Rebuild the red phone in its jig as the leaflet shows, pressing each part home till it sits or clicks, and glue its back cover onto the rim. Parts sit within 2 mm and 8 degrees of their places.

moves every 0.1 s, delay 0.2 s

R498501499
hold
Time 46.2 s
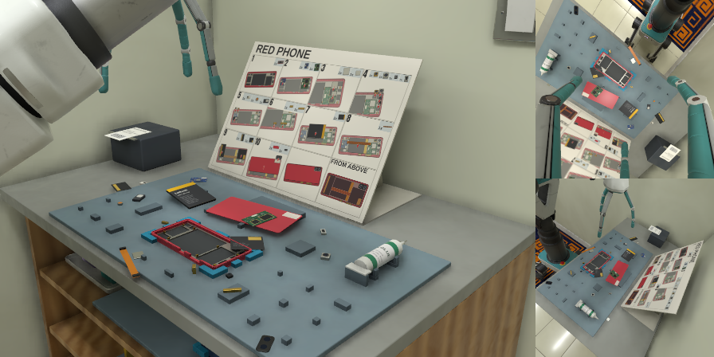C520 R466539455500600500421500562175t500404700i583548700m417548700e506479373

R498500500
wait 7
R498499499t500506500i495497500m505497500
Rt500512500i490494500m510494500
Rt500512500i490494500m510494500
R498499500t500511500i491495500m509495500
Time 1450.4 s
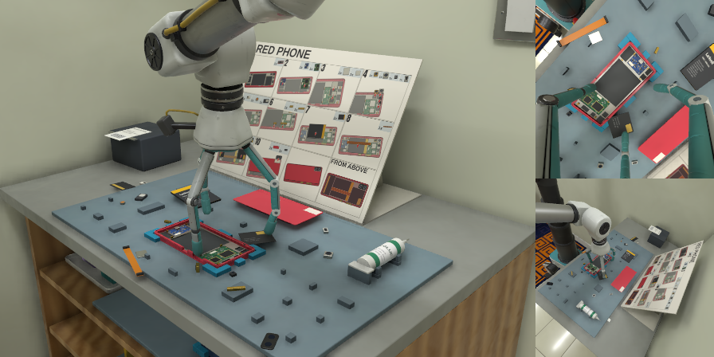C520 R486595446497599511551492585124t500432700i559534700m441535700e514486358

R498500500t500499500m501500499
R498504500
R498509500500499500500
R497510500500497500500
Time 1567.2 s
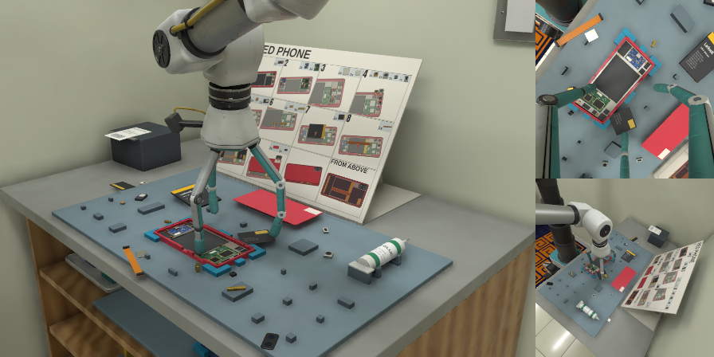C520 R487595446496599509556494583124t500432700i559534700m440534700e514487357

Rt500500499
R498500500t500501499
R498505500500500500500
R498509500500500501500
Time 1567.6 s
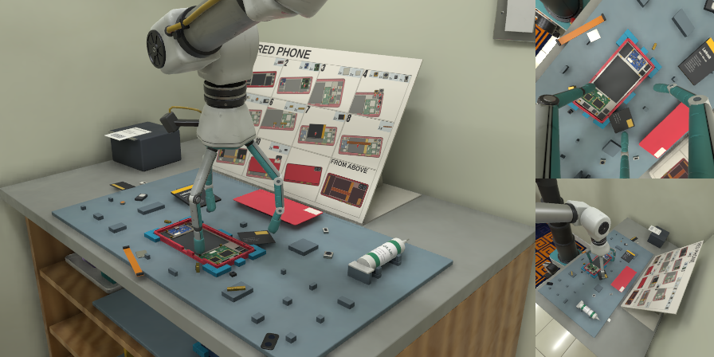C520 R487594446498599511553491584125t500430700i559534700m440534700e514486357

R500510499500502501500
R501509498500504501500
hold
R499507498501503499500t500501501
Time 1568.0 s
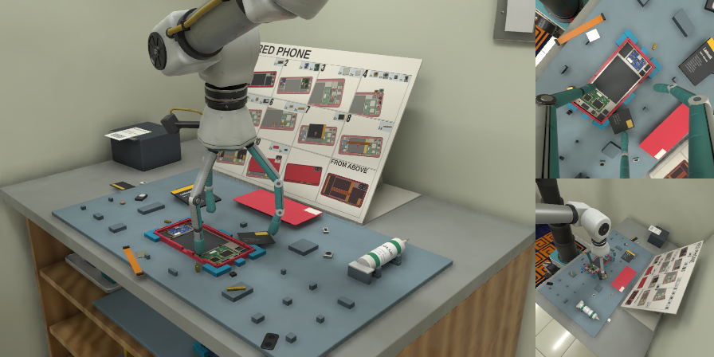C520 R487595446497599511554492584124t500431699i559534700m440534700e514486357

hold
Rt500501501
Rt500501501
R498507499
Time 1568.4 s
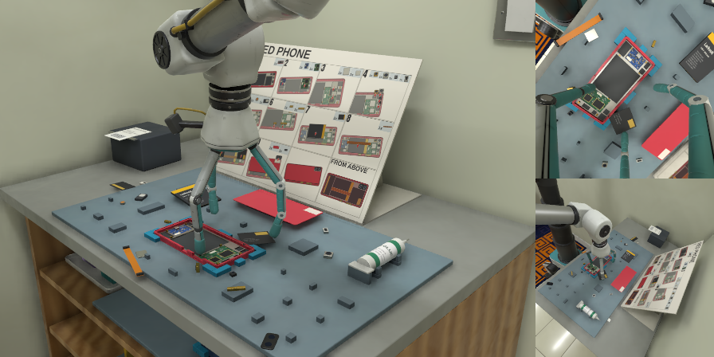C520 R487595446496599510556494582124t500431699i559534700m440534700e514486357

hold
hold
hold
hold
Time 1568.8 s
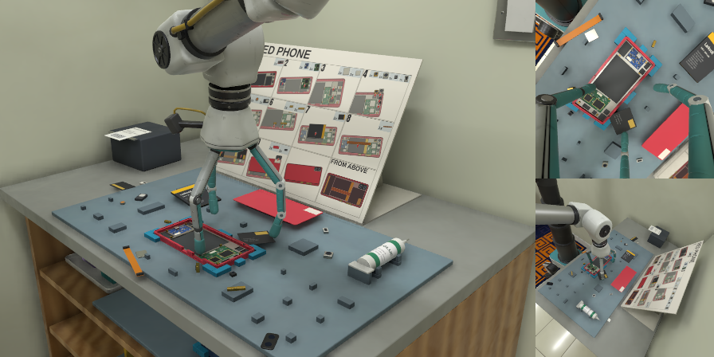C520 R487595446496599510556494582124t500431699i559534700m440534700e514486358

Rt500501502
hold
hold
hold
